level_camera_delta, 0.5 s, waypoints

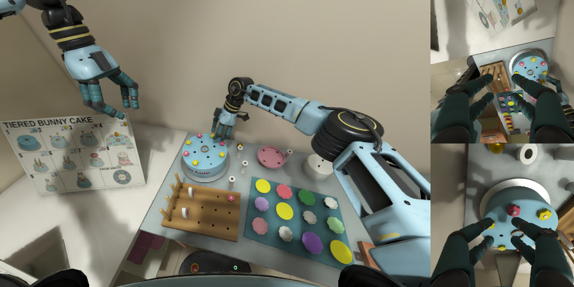R 13 445 445, -34 94 -4, 13 0 -99, 29, tips 18 -22 131, 19 23 131, -19 23 131, -19 -22 131. L -236 216 308, 16 98 -8, 45 0 90, 29, tips 19 23 131, 19 -22 131, -19 -22 131, -19 23 131. Base. Camera 578, 0 75 66, 100 0 0

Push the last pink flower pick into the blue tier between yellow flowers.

R506500471526439496521t500489500i500510500m500510500r500489500 L500500500500500500501t500500500i500500501m500500501r500500500 B500500500
